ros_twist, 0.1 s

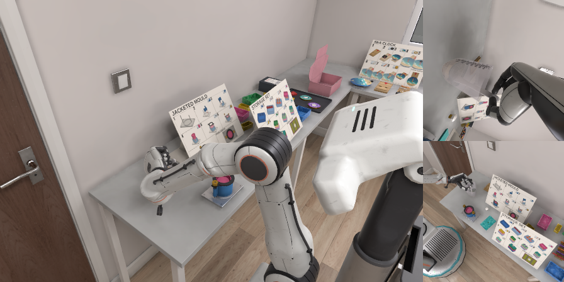R 650 -179 146, 6 -94 -34, 100 7 0, 0, tips 24 50 155, 26 80 157, 9 64 89, -14 61 80, -32 60 72. Base. Camera -30 474 879, 50 -66 -56, -80 -61 1

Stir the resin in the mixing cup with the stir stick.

twist: {linear: {x: 0.017, y: 0.052, z: -0.002}, angular: {x: 0.00, y: 0.00, z: 0.00}}
gripper: {position: 0.000}
thumb: {thumb_x: 0.000, thumb_y: 0.000, thumb_z: 0.000}
index: {index_x: 0.000, index_y: 0.000, index_z: 0.000}
middle: {middle_x: 0.000, middle_y: 0.000, middle_z: 0.000}
ring: {ring_x: 0.000, ring_y: 0.000, ring_z: 0.000}
little: {little_x: 0.000, little_y: 0.000, little_z: 0.000}
cmd_vel: {linear: {x: 0.000, y: 0.000}, angular: {z: 0.00}}
